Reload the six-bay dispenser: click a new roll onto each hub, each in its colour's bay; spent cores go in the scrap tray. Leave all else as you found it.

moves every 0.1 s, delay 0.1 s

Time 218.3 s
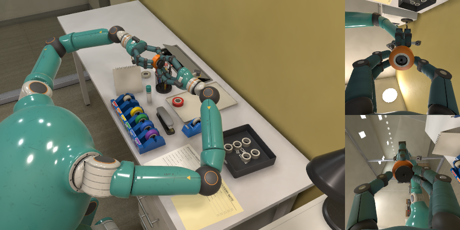C542 R489673511427489568490599506045t500469645i512530646m488530646e527709403 L484672517572510431569502572044t500530645i512469646m488469646e370687565

hold
hold
hold
hold
R502500498
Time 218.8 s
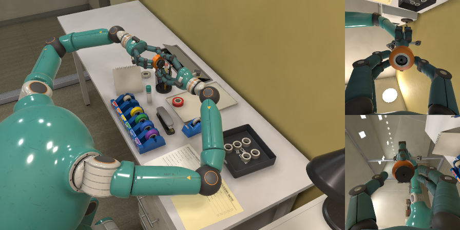C542 R489673511427489568490599506063t500460645i512539646m488540646e527709403 L484672517572510431569502572044t500530645i512469646m488469646e370687565

R505500495
R508495493
R508486493
R505479496
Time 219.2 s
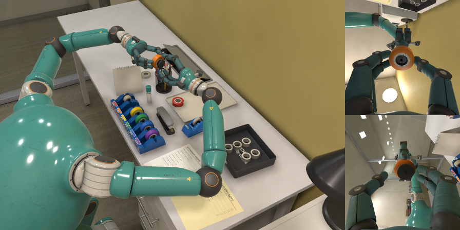C542 R492671509427489568490599506063t500460645i512540646m488540646e527709401 L484672517572510431569502572044t500530645i512469646m488469646e370687565

R500478500
R497483503
R494492506
R492497508
